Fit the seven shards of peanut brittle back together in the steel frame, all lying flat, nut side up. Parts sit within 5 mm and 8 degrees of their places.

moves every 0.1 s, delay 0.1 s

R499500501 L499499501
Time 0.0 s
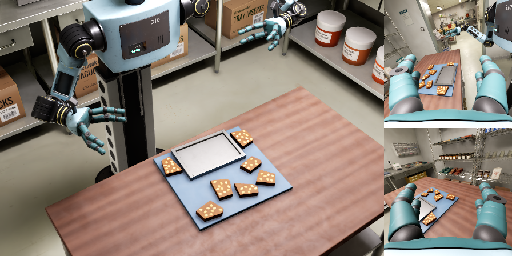C544 R439745503593507465464510407112t519434631i519566631m481566631r481434631e377788581 L555734608427507432435527571112t519566631i519434631m481434631r481566631e548689690

B504503500
B515511500
B527520500
B535527501
B536528501
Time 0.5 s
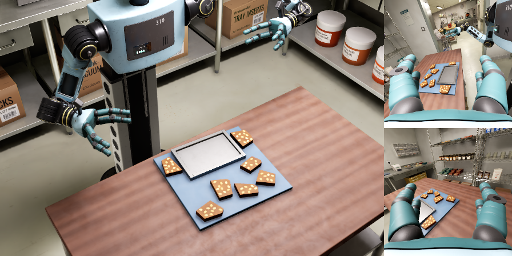C544 R450745500593507465465510407112t519434631i519566631m481566631r481434631e389788577 L565733604428507431435527571112t519566631i519434631m481434631r481566631e559689686

B530523500
B517512500
hold
hold
hold
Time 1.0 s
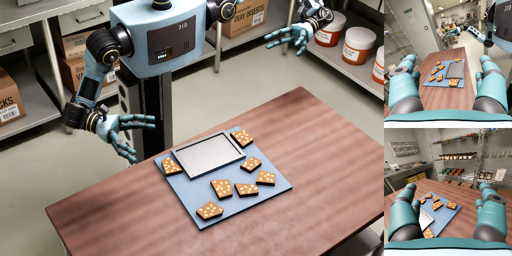C544 R461745496593507465465510407112t519434631i519566631m481566631r481434631e399788574 L576734600427507431435527571112t519566631i519434631m481434631r481566631e569688683

R502500499
hold
hold
hold
hold
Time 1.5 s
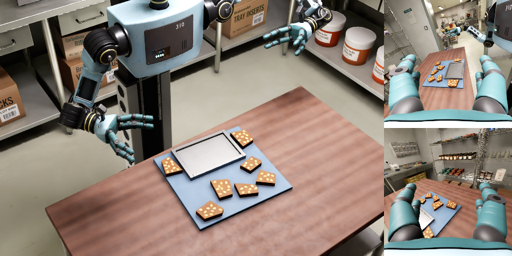C544 R461745496593507465465510407112t519434631i519566631m481566631r481434631e398788574 L576734600428507431435526571112t519566631i519434631m481434631r481566631e569689683

hold
L501500498499499500500
L506502493498496500500
L512504487496492500500e506513504
L518505479493487501500e509521507
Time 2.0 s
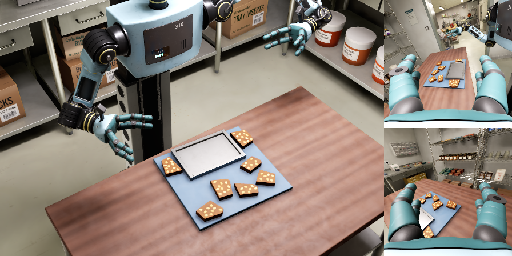C544 R460745496593507465465510407112t519434631i519566631m481566631r481434631e398788574 L578734599430506429433528568112t519566631i519434631m481434631r481566631e570691683

L526507471491481502500e512529509
L534510463490476503500e514536508
L541513456491472505500e516544506
L546517450492469508500e518552502
L549522444494467511500e519559497
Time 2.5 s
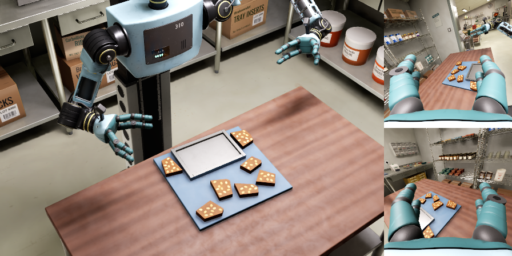C544 R460745496593507465465510407112t519434631i519566631m481566631r481434631e398789574 L592739582456492410413531540112t519566631i519434631m481434631r481566631e576707686

L549529439498466515500e520565489
L543537433503467519500
L532546426508470524500
L513553419514475527500e513568458
L489558413520483529500e509566445
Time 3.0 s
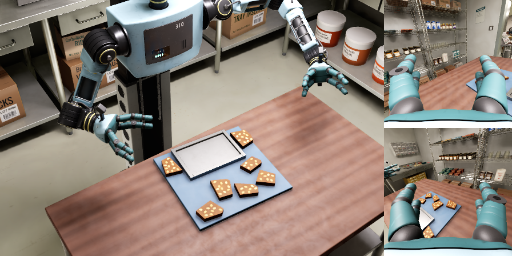C544 R461745496593507465465510407112t519434631i519566631m481566631r481434631e398788574 L609752557497489401400508502112t519566631i519434631m481434631r481566631e582729680

L458560408526493530500e505559433
L430555406530502527500e499554422
L416542409533508520500e492546413
L420524416533509509500e484535407
L434508424532507499500e478520403
